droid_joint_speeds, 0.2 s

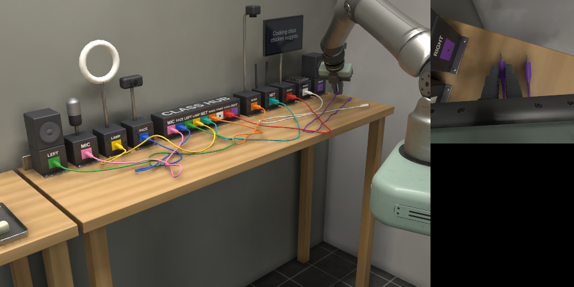R joints 42 65 -18 58 -7 33 45, 478 -647 37, 3 -53 -85, -100 -7 1, 9. Torso joints 502. Camera -73 1084 497, 50 -79 -35, -85 -53 -3

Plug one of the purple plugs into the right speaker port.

[0.18, -0.20, 0.30, 0.05, -0.13, -0.01, -0.71, 1.00, 0.000]
